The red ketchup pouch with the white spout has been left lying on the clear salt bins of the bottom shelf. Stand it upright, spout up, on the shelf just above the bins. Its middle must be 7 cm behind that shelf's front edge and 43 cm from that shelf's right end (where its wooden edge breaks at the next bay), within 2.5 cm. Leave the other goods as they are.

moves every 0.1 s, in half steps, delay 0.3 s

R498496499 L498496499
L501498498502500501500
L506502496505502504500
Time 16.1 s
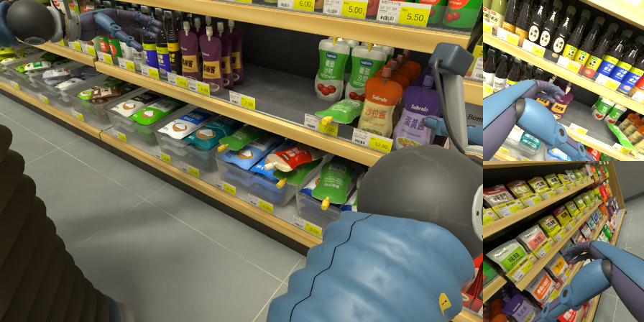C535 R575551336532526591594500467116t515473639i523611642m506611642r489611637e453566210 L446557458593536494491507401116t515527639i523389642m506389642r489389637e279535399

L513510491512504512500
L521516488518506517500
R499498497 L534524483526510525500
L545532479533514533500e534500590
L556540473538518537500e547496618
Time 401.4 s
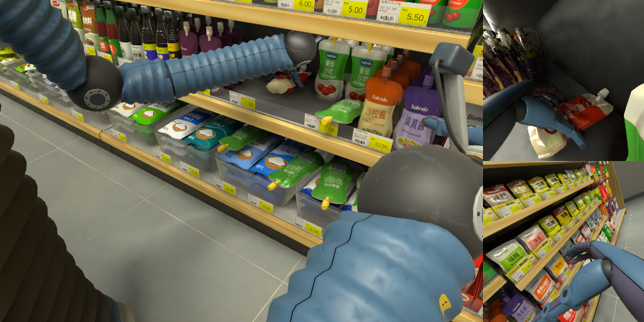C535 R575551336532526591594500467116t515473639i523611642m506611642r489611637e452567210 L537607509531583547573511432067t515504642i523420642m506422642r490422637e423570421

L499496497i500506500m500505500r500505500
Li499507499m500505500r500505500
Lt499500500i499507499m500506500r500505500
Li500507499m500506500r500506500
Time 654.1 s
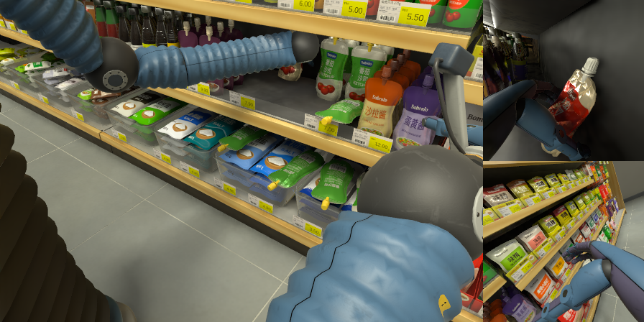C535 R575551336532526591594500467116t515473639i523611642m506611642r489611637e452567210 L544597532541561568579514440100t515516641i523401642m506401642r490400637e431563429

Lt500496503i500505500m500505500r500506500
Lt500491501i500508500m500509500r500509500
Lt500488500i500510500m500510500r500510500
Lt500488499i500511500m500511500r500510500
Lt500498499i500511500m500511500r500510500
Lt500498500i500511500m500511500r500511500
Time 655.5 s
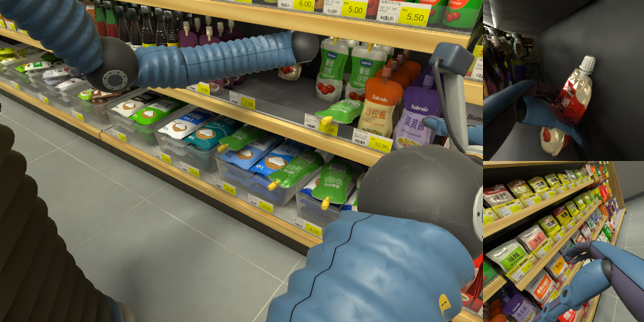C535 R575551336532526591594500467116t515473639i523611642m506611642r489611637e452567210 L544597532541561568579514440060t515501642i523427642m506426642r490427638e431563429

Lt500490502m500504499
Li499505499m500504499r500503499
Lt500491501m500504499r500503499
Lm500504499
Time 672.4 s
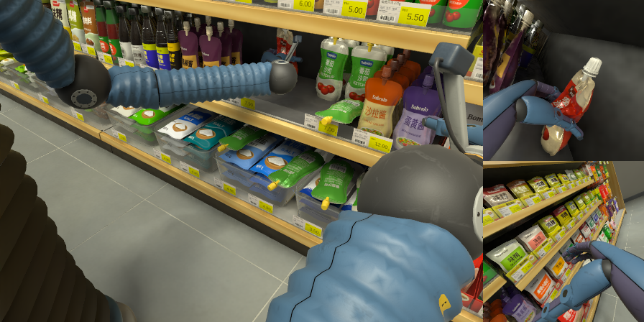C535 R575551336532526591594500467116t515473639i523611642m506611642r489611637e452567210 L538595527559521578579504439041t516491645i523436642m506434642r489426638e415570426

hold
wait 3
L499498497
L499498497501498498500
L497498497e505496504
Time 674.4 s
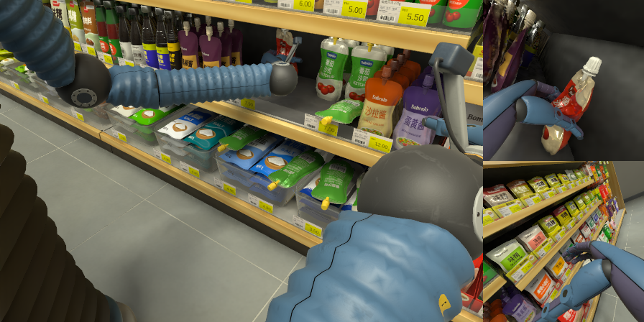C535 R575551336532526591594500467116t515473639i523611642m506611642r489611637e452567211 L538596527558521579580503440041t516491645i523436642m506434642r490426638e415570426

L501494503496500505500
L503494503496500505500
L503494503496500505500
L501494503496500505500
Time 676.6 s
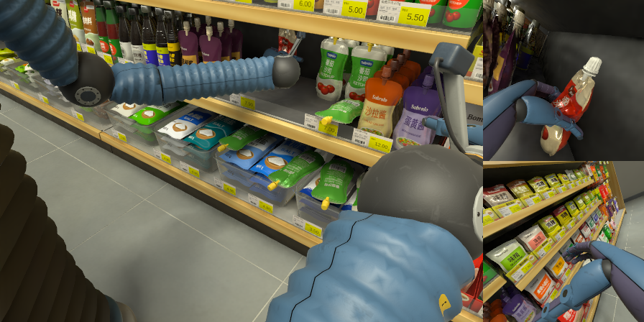C535 R575551336532526591594500467116t515473639i523611642m506611642r489611637e452567211 L539595528557528577580504440040t516490645i523436642m506434642r490426638e417569427

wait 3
Li499505499
Lt500495500i499500499m500500499r500501499
Lt499500499i500493500m500494500r500499499
Lt499503499i500489500m500491500r500498499
Li500491500m500493500r500499500
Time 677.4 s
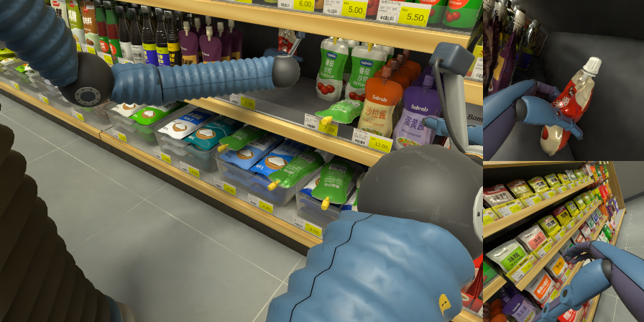C535 R575551336532526591594500467116t515473639i523611642m506611642r489611637e452567210 L539595528557528577580504440042t516491645i523435642m506433642r490425638e417569427

Lt499501500i500494500m500496500
Lt499499500m500499499
Li500500499m500501499
Lt499494501i500504499m500503499r500506499
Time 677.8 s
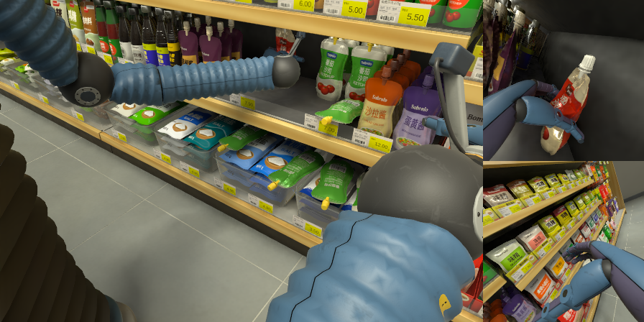C535 R575551336532526591594500467116t515473639i523611642m506611642r489611637e452567210 L539595528557528577580504440059t516496643i523423642m506422643r489421638e417569427

Lt500489502i500507499m500505499r500507499
Lt500488502i500507500
Lm500504499r500505500
Lr500506500
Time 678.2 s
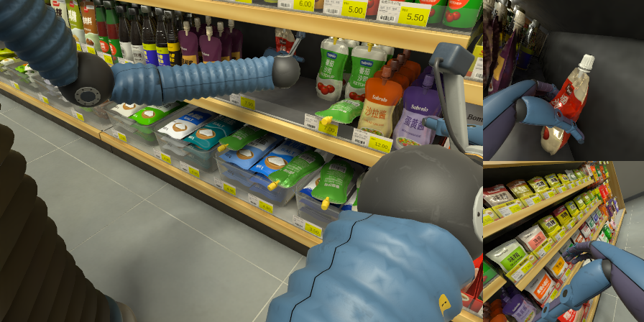C535 R575551336532526591594500467116t515473639i523611642m506611642r489611637e452567210 L539595528557528577580504440056t516494644i523424642m506423642r489423638e417569427

Lt499496501
Lt499497500i500502500m500502500r500502499
Lt499498500r500502499
Lt499498500i500501500m500501500
Lt499498500i500501500r501501499
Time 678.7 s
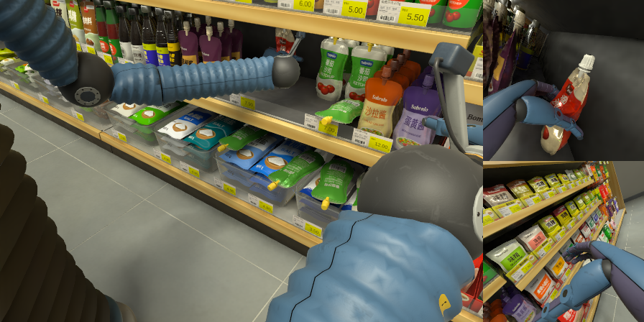C535 R575551336532526591594500467116t515473639i523611642m506611642r489611637e452567211 L539595528557528577580504440052t516492644i523426642m506425642r489425638e417569427

hold
Li500501500
Lt499499500i500498500m500499500r500499500
Lt499503500i500494500m500495500r500496500
Lt499505499i500493500m500494500r500494500
Lm500495499
Lm500497499r500498499
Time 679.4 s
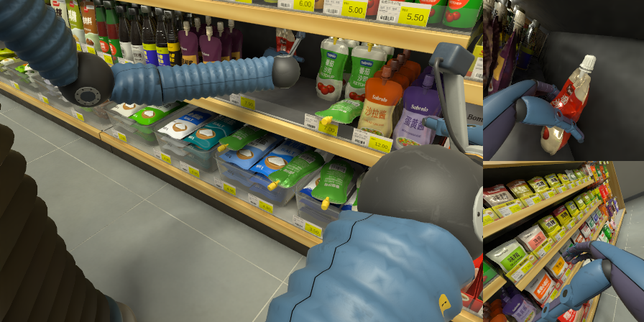C535 R575551336532526591594500467116t515473639i523611642m506611642r489611637e452567210 L539595528557528577580504440057t515496644i523424643m506423643r490422638e417569427

hold
hold
Lt500499500
hold
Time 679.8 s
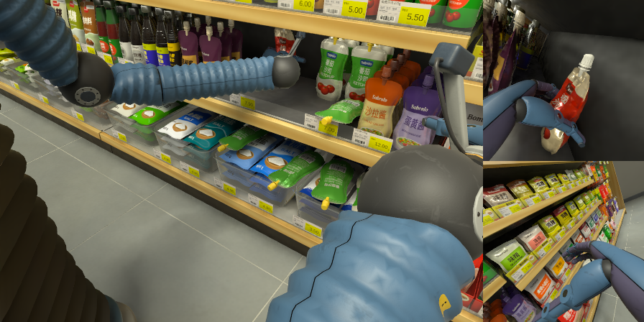C535 R575551336532526591594500467116t515473639i523611642m506611642r489611637e452567210 L539595528557528577580504440069t515501643i523418643m506416642r490416637e417569427

Lm500501500r500501500
hold
Lt499498500
Lr500502500
Lm500501501
Lr500502501
hold
Lm500502500
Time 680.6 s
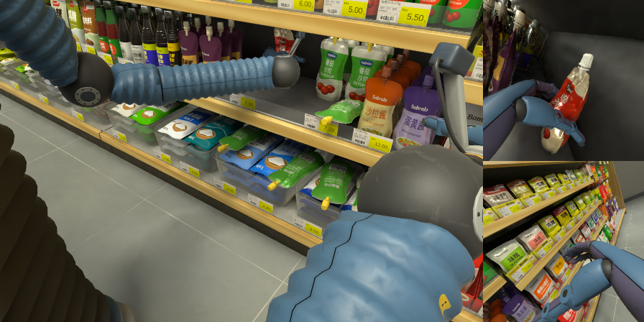C535 R575551336532526591594500467116t515473639i523611642m506611642r489611637e452567210 L539595528557528577580504440067t515499643i523418643m506417642r489416637e417569427

hold
Lr500501499
Lm500501499
hold
hold
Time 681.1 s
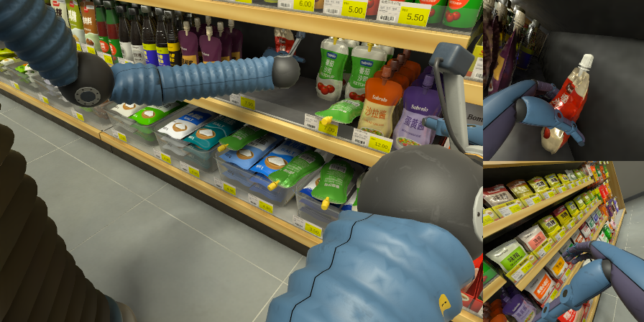C535 R575551336532526591594500467116t515473639i523611642m506611642r489611637e452567210 L539595528557528577580504440067t515499643i523418643m506418643r489417638e417569427

hold
Lt499500500
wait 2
Lt500499500m500500499
Lt500499500
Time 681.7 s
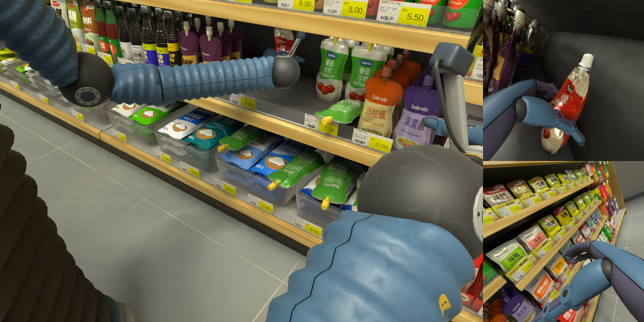C535 R575551336532526591594500467116t515473639i523611642m506611642r489611637e452567210 L539595528557528577580504440067t515500643i523418643m506418642r489417637e417569427

hold
hold
Lt500499500m500500501
hold
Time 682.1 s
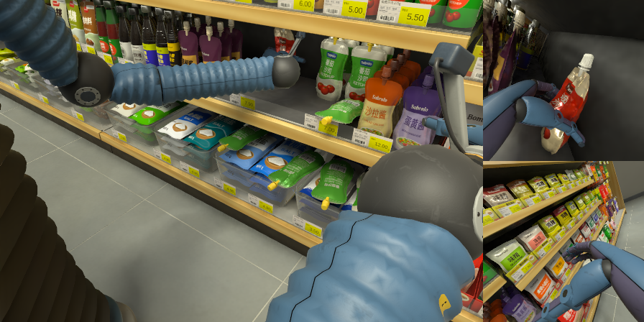C535 R575551336532526591594500467116t515473639i523611642m506611642r489611637e452567210 L539595528557528577580504440068t515500643i523418643m506418641r489417637e417569427

hold
hold
hold
hold
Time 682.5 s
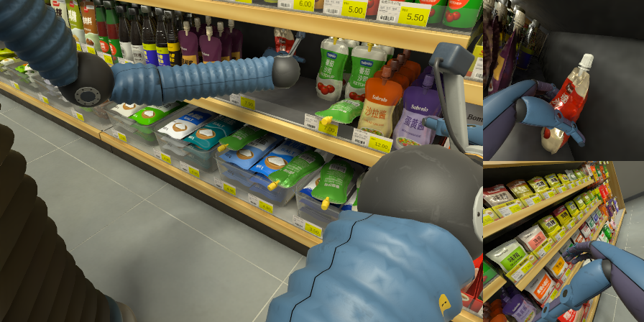C535 R575551336532526591594500467116t515473639i523611642m506611642r489611637e452567210 L539595528557528577580504440068t515500643i523418643m507417642r489417637e417569427

hold
Lm501501500
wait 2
Lr500501500
Lm500501499r501500500
Lt500499500m499501499r501500500
Lr500501500
Lr499501500
Lm500501500
hold
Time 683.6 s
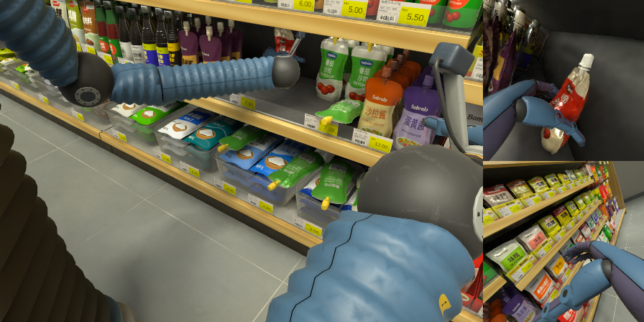C535 R575551336532526591594500467116t515473639i523611642m506611642r489611637e452567210 L539595528557528577580504440067t515500643i523418643m506418642r490417637e417569427

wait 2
Lm500500501r501500500
Lt499503499i500496499m500496500r500496500
Lt499506499i500494500m500494500r500494500
Lt499507499m500494500r500494500
Lt500505499m500497500r500497500
Lm500499500r500500499
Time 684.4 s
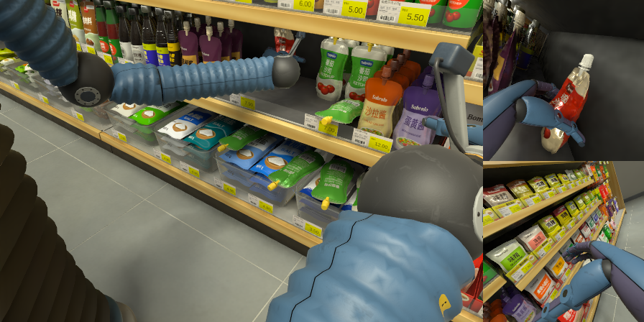C535 R575551336532526591594500467116t515473639i523611642m506611642r489611637e452567210 L539595528557528577580504440076t515504642i523413642m506413642r489412638e417569427

Lm500501500r500501500
Lt500499500r500501500
hold
Lt500498500
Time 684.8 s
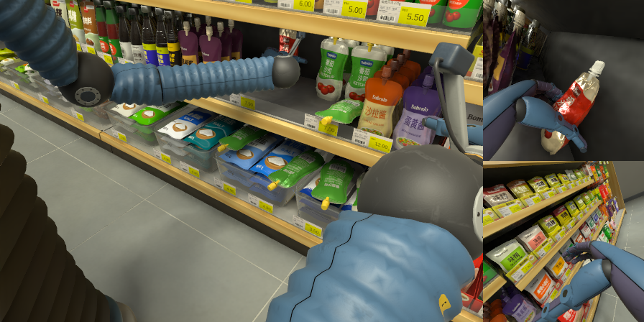C535 R575551336532526591594500467116t515473639i523611642m506611642r489611637e452567210 L539595528557528577580504440081t515508641i523412643m506411642r490411637e417569427

hold
hold
hold
hold
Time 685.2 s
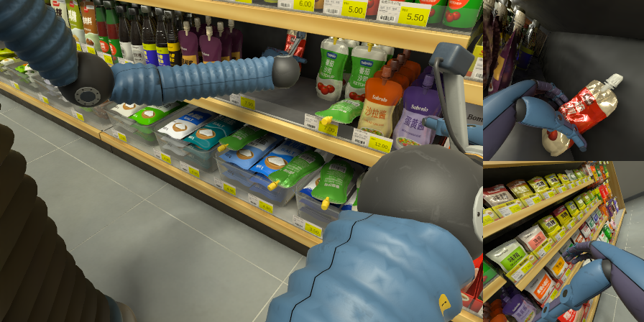C535 R575551336532526591594500467116t515473639i523611642m506611642r489611637e452567210 L539595528557528577580504440079t515505642i523412643m506412642r490411637e417569427

hold
Lt500501500
Lt501505500i500496500m500496500r500496500
Lt500508502i500494500m500494500r500494500
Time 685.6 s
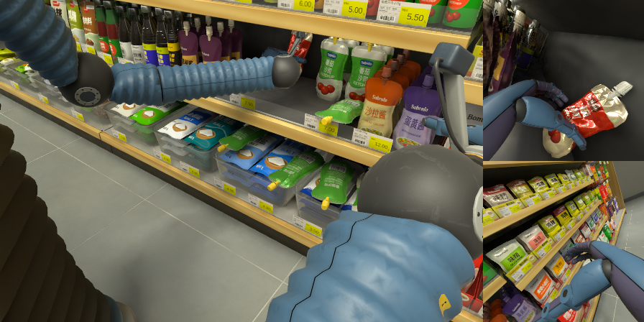C535 R575551336532526591594500467116t515473639i523611642m506611642r489611637e452567210 L539595528557528577580504440078t515505642i523412643m506412642r490411637e417570427

Lr500495500
hold
Lt500501500
hold
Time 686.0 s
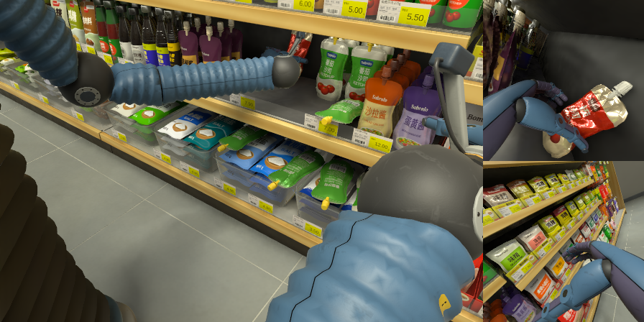C535 R575551336532526591594500467116t515473639i523611642m506611642r489611637e452567210 L539595528557528577580504440090t515511644i523407643m506407642r489406637e417569427

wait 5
L501496498499500502500t500501498i500497500m500497500r500497500
L504496500496500505500t500504498i500495500m500495500r500495500
L508494502491498511500
L512492503489498515500t500503499
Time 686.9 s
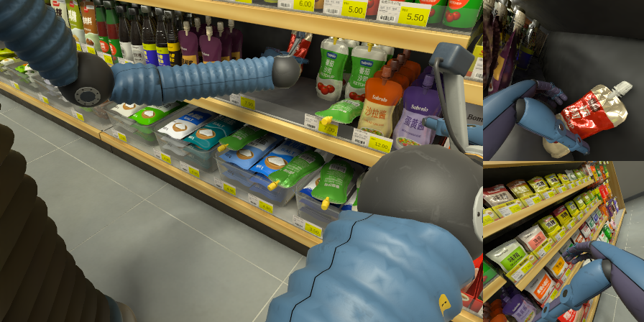C535 R575551336532526591594500467116t515473639i523611642m506611642r489611637e452567210 L539595528557528577580504440091t515512644i523406643m506406642r489405637e417569427

L514492504488500517500t500501499
L515494507487498518500
L512494508485498519500
L512492508485498518500
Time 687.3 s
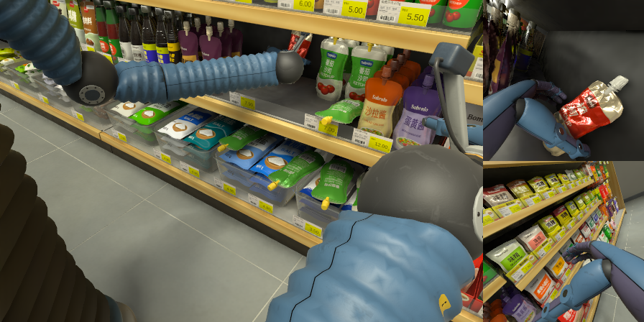C535 R575551336532526591594500467116t515473639i523611642m506611642r489611637e452567210 L541596529554538576580507440099t515516642i524401643m506401642r489401637e421568427

L509494509485498518500
L509494509488498517500
L507494508490498513500
L505494504494498508500
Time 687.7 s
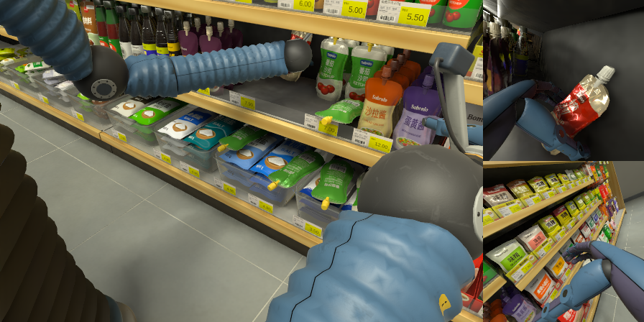C535 R575551336532526591594500467116t515473639i523611642m506611642r489611637e452567210 L543596531546552572579511440100t515516641i524401643m506401642r489401637e428565427

hold
L500496500499500502500
Le503496508
L498494499
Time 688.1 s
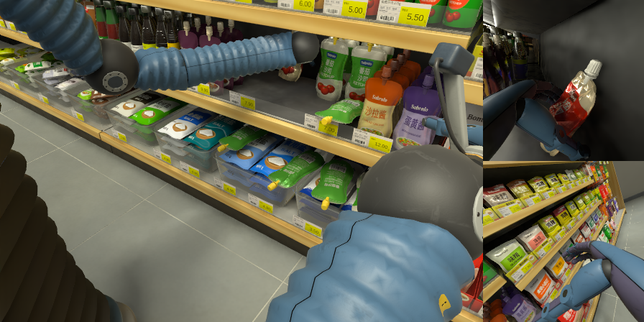C535 R575551336532526591594500467116t515473639i523611642m506611642r489611637e452567210 L545597532541560569579514441100t515516641i524401643m506401642r489401637e432563428

hold
hold
hold
Lt500499500i499499500
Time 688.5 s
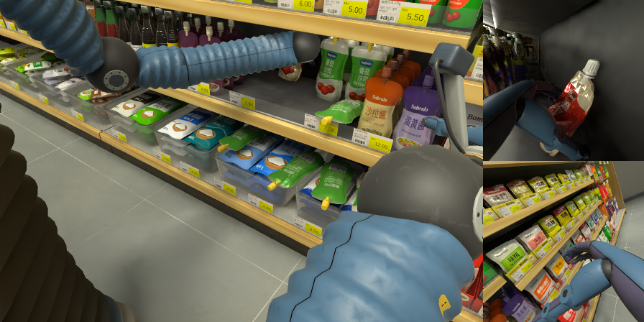C535 R575551336532526591594500467116t515473639i523611642m506611642r489611637e452567210 L545597532541561568579514440100t515516641i524401643m506401642r489401637e431563429

Lt500496501i499503500m500504500r500504500
Lt500495503i500506500m500507500r500507500
Lt500490501i500509500m500510500r500510500
Li500510500m500510500r500510500
Lt500492499i500511500m500511500r500511500
Lt500498499i500511500m500511500r500511500
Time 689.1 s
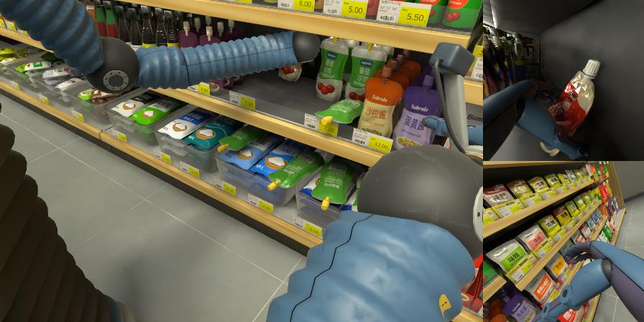C535 R575551336532526591594500467116t515473639i523611642m506611642r489611637e452567210 L545597532541561568579514440091t515512643i523406643m506407642r489406637e431563429

Lt500501497i500511500m500511500r500511500
Lt500497499i500510500m500510500r500511500
Lt500494501i500506500m500506500r500505500
Lt500490502i500506500m500506500r500506500
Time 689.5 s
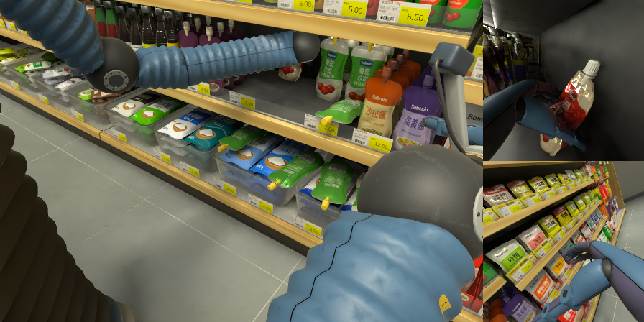C535 R575551336532526591594500467116t515473639i523611642m506611642r489611637e452567210 L545597532541561568579514440071t515506643i523420643m506421642r489419638e431563429

hold
Lt500499500i500505499m500504499r500509499
Lt500495501i500507498m500506498r500511499
Lt500490502i499509498m500506498
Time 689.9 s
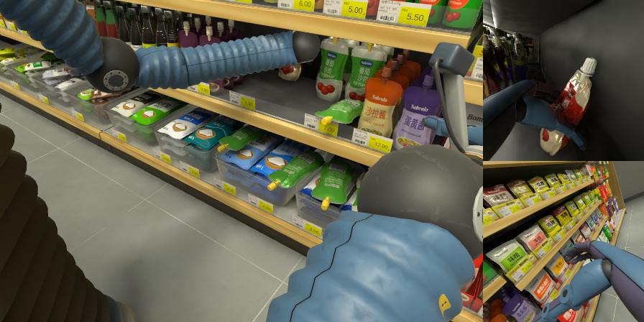C535 R575551336532526591594500467116t515473639i523611642m506611642r489611637e452567210 L545597532541561568579514440059t515502643i523429643m506428643r489425638e431563429

Lr500503499
Lm500504499r500504499
Lt500491502i500506499m500504500
Li500507499r500503499
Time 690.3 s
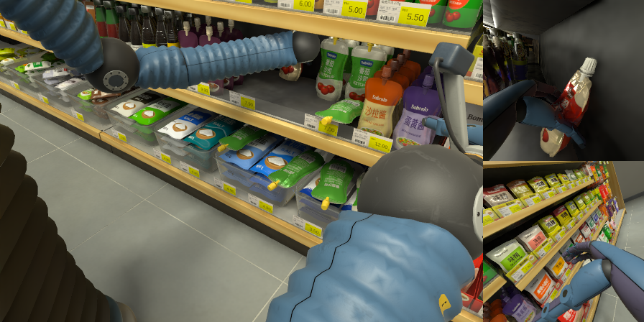C535 R575551336532526591594500467116t515473639i523611642m506611642r489611637e452567210 L545597532541561568579514440052t515500643i523434642m506433642r489432639e431563429

Lt501491501m500504499r500504499
Lm500504498
Lt501491501i499507498m500505499r501504499
hold
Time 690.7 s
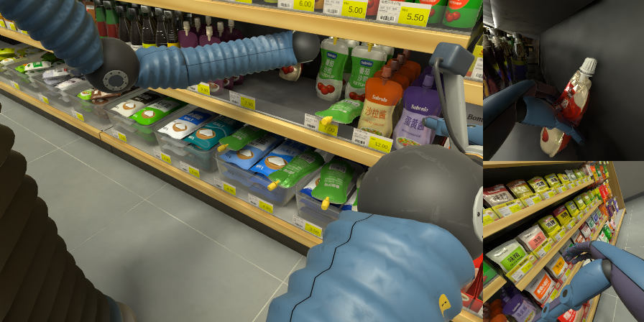C535 R575551336532526591594500467116t515473639i523611642m506611642r489611637e452567210 L545597532541561568579514440048t514498644i523436642m506434642r489431638e431563429

Lt500491501i499507498m500505499
Lt500491502
Li499507499
Lt501491501m500505499
Lt501491501
Li500507498
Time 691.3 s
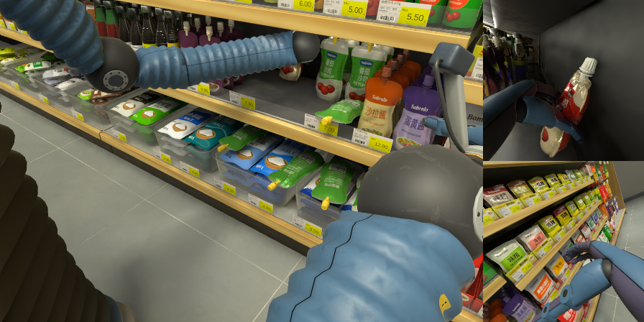C535 R575551336532526591594500467116t515473639i523611642m506611642r489611637e452567210 L545597532541561568579514440044t514496644i523437642m506436642r490431638e431563429

Lt501490502i500508498
hold
Lm500505499
hold
hold
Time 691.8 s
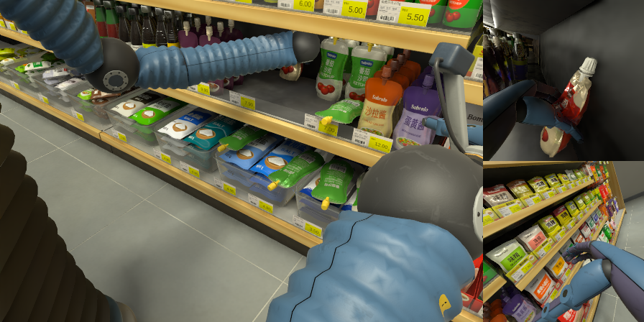C535 R575551336532526591594500467116t515473639i523611642m506611642r489611637e452567210 L545597532541561568579514440042t514495644i523438642m506438642r490431638e431563429

hold
hold
hold
hold
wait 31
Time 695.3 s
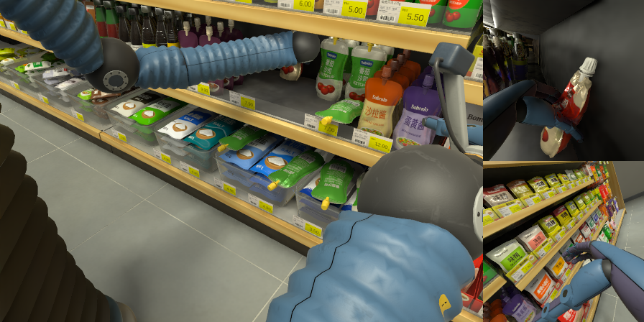C535 R575551336532526591594500467116t515473639i523611642m506611642r489611637e452567210 L545597532541561568579514440041t515495644i523439642m506438642r490431638e431563429

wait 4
L497494497502500496500
L495494496503500493500
L494494495507502490500
L493494492510502487500
L491494491510502487500
L491494491508502486500
L491494491508502486500
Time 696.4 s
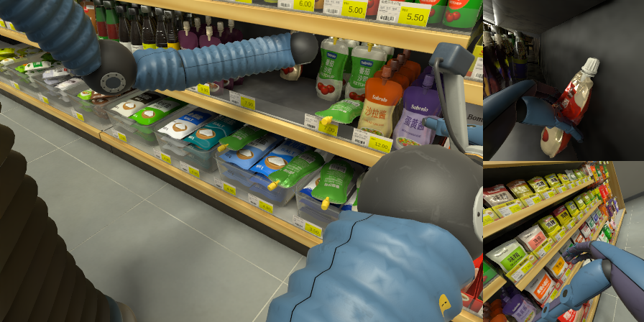C535 R575551336532526591594500467116t515473639i523611642m506611642r489611637e452567210 L544596531544556570579512440041t515495644i523439642m506438642r490431638e428565428

L493494492510502487500
L492494494509500489500
L492494494509500489500
L493494492508502488500
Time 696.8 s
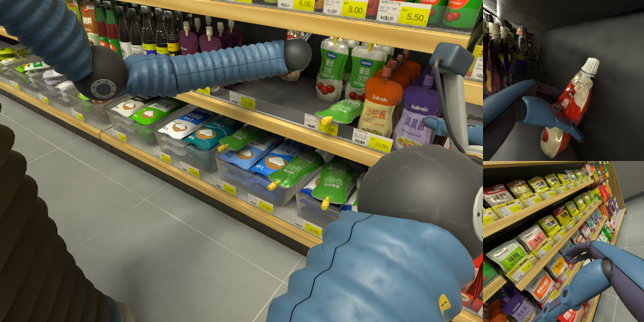C535 R575551336532526591594500467116t515473639i523611642m506611642r489611637e452567210 L543596530550547573579509440041t515495644i523439642m506438642r490431638e423567427

L492496494508502488500
L492496494508500488500
L492496494509500491500
L492496494508500493500
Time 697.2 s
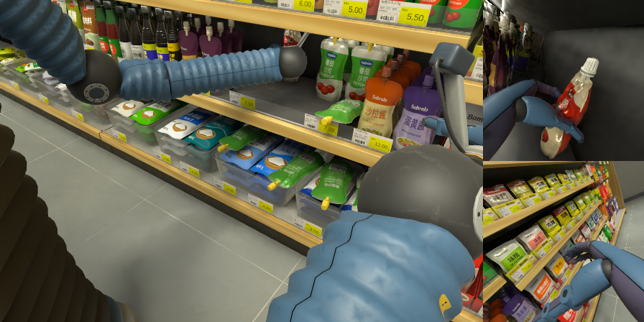C535 R575551336532526591594500467116t515473639i523611642m506611642r489611637e452567210 L541595529554538575580506440041t515495644i523439642m506438642r490431638e420569426

L494498495506500492500
L494498495505500494500
L494498495505500494500
L494498495505500494500
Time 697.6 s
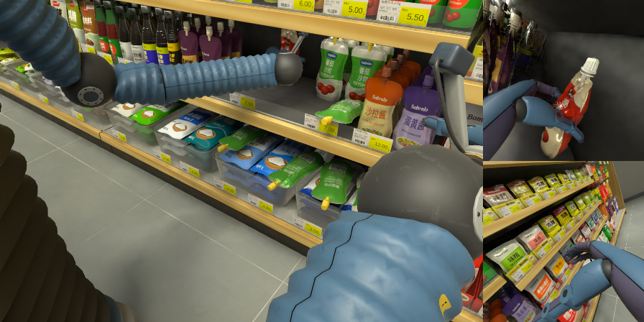C535 R575551336532526591594500467116t515473639i523611642m506611642r489611637e452567210 L540595528556530577580505440041t515495644i523439642m506439642r490431638e418570426

L495500496
L497498497502500496500
hold
hold
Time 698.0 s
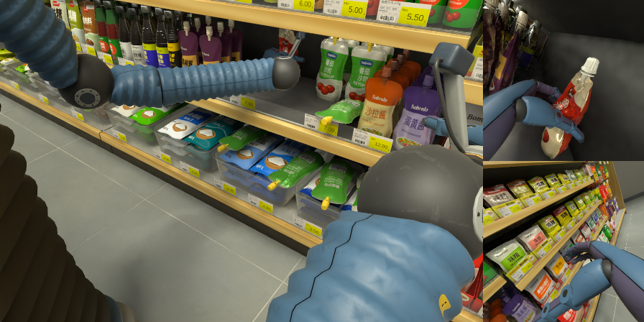C535 R575551336532526591594500467116t515473639i523611642m506611642r489611637e452567210 L539595527557525578580503440041t515495645i523439642m506439642r490431638e417570425

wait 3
L499498497
L497498497499500502500
L497500497e499496506
L497500497e499496506
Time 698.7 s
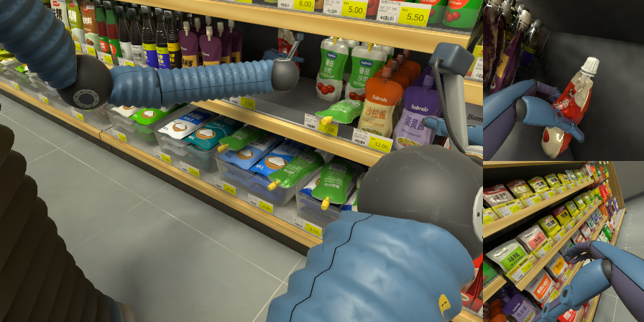C535 R575551336532526591594500467116t515473639i523611642m506611642r489611637e452567211 L539595527558524578580503440041t516495645i523439642m506439642r490431638e416570425

L497500497e502498501
L497500497
L497500497
L499500497499500502500
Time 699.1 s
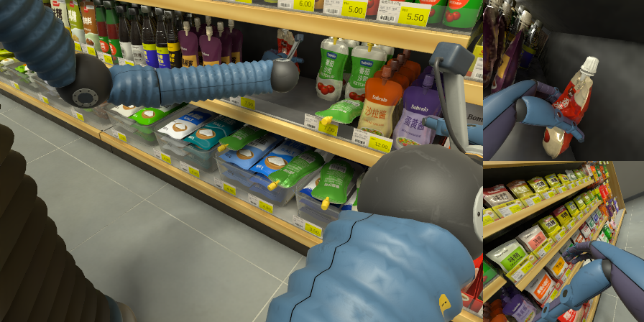C535 R575551336532526591594500467116t515473639i523611642m506611642r489611637e452567211 L539596527558525578580503440041t516495645i524439642m506439642r490431638e416570426

hold
hold
hold
hold
L497500497
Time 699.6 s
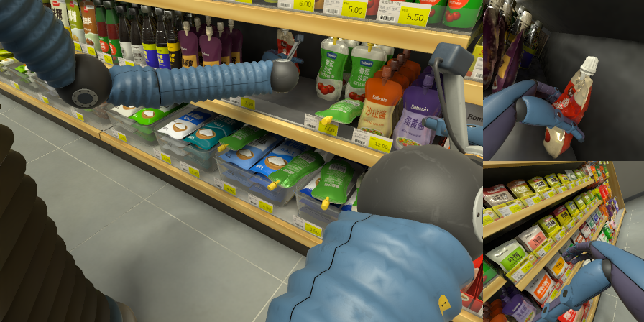C535 R575551336532526591594500467116t515473639i523611642m506611642r489611637e452567211 L538596527557525578580504440041t516494645i524439642m506439642r490431638e416570426

hold
L498500495
L498500495498502499500
L496502494
hold
L496502494
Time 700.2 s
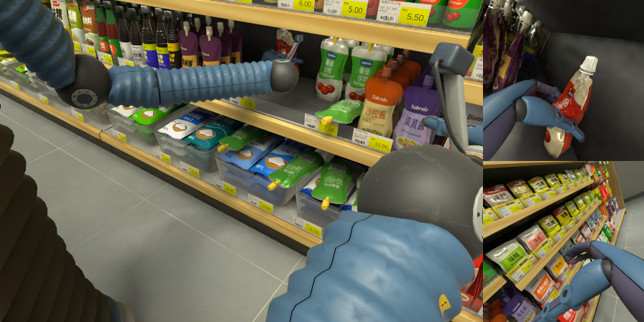C535 R575551336532526591594500467116t515473639i523611642m506611642r489611637e452567211 L538596526558525578580504440041t516494645i524439642m506439642r490431638e415570426

hold
hold
hold
hold
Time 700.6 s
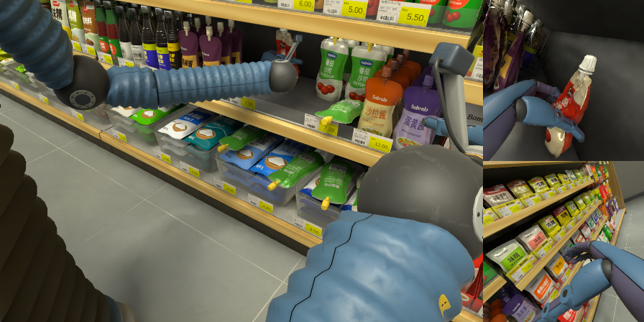C535 R575551336532526591594500467116t515473639i523611642m506611642r489611637e452567211 L538597526558525577579503439041t516494645i524439642m506439642r490431638e414571425

hold
hold
hold
hold
hold
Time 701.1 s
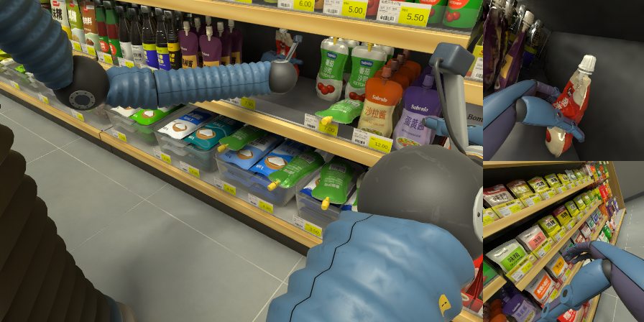C535 R575551336532526591594500467116t515473639i523611642m506611642r489611637e452567211 L538596526558525577579503439041t516494645i524439642m506439642r490431638e414571425

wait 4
L499500497
L500498500
L502496501497498501500
L501494503
L502494501497500501500
L502494501
L502494501
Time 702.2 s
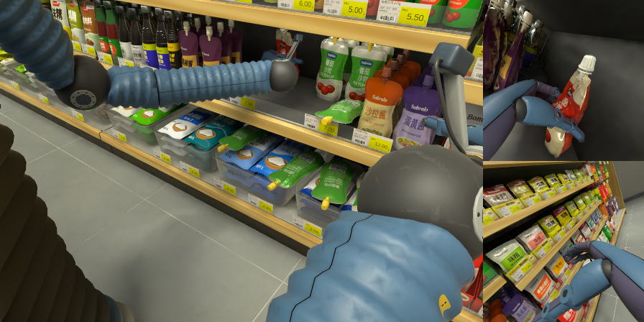C535 R575551336532526591594500467116t515473639i523611642m506611642r489611637e452567211 L538596526557526578580503440041t516494645i524439642m506439642r490431638e415571425

L500496500
hold
hold
hold
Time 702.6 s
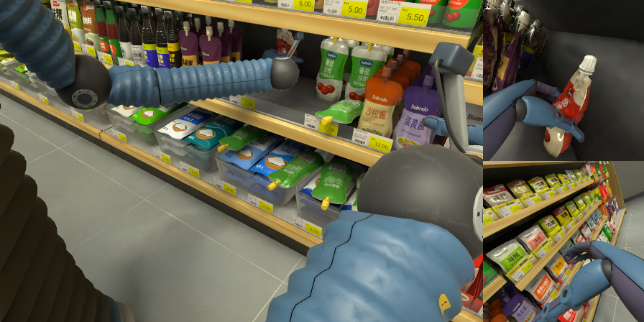C535 R575551336532526591594500467116t515473639i523611642m506611642r489611637e452567211 L538596527557527577580503440041t516494645i523439642m506439642r490431638e416570426

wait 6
L501494498499500502500
L500494500497498503500
L500492500
L500492500497500501500
L500492500
